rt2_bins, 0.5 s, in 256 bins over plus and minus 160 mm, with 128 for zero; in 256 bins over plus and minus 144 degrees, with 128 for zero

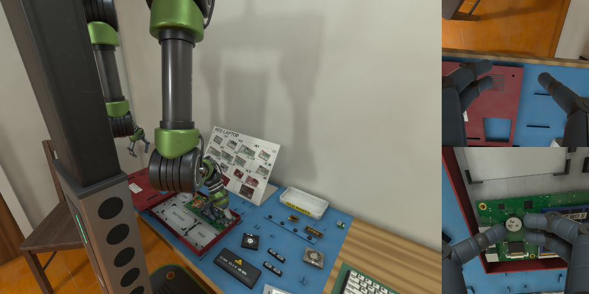R 231 -182 27, 0 2 -100, 0 100 2, 19, tips 0 -19 130, 12 17 131, -12 18 131. L 265 490 108, 0 0 -100, 100 0 0, 57, tips 0 38 146, 12 -37 147, -12 -36 147. Base. Camera -245 -623 652, 68 61 -41, 67 -74 0

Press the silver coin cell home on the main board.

0 128 137 127 137 127 128 217 128 128 128 128 128 128 128 128 127 128 128 128 128 128 128 139 128 128 128 128 128 128 128 128 128 128 128 128
